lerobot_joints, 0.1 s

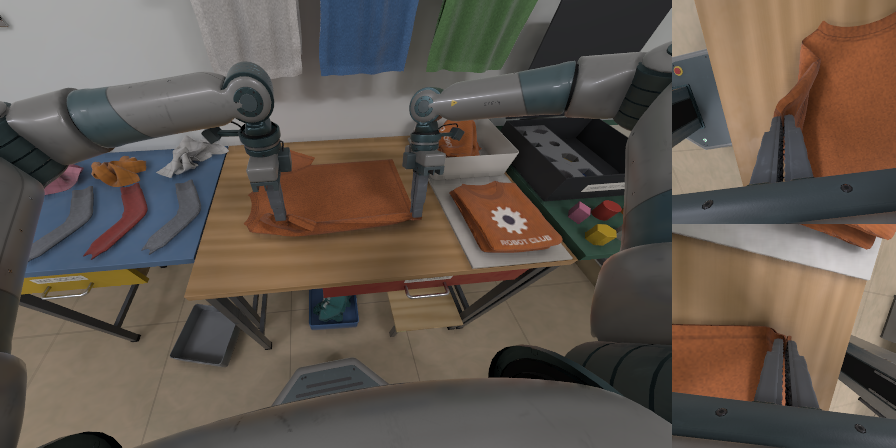R joints 105 45 -120 99 -63 85 -42, 510 -299 48, -42 3 -91, -91 5 42, 5. L joints 92 25 -85 112 98 -95 -6, 504 55 115, -9 1 -100, 99 -6 -9, 4. Torso joints 599. Base. Camera 130 -14 537, 60 -10 -79, -17 -99 0
{"right_j1.pos": 104.9, "right_j2.pos": 45.5, "right_j3.pos": -120.4, "right_j4.pos": 99.3, "right_j5.pos": -62.7, "right_j6.pos": 84.8, "right_j7.pos": -41.6, "right_grip.pos": 4, "left_j1.pos": 91.6, "left_j2.pos": 24.6, "left_j3.pos": -85.4, "left_j4.pos": 111.7, "left_j5.pos": 98.1, "left_j6.pos": -94.8, "left_j7.pos": -5.8, "left_grip.pos": 3, "t1.pos": 598.9, "forward.pos": 0.0, "left.pos": 0.0, "turn_left.pos": 0.0}

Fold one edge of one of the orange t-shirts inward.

{"right_j1.pos": 104.7, "right_j2.pos": 45.2, "right_j3.pos": -120.4, "right_j4.pos": 98.6, "right_j5.pos": -62.2, "right_j6.pos": 85.2, "right_j7.pos": -42.1, "right_grip.pos": 5, "left_j1.pos": 91.6, "left_j2.pos": 24.5, "left_j3.pos": -85.4, "left_j4.pos": 111.1, "left_j5.pos": 98.3, "left_j6.pos": -95.0, "left_j7.pos": -6.3, "left_grip.pos": 0, "t1.pos": 599.1, "forward.pos": 0.0, "left.pos": 0.0, "turn_left.pos": 0.0}
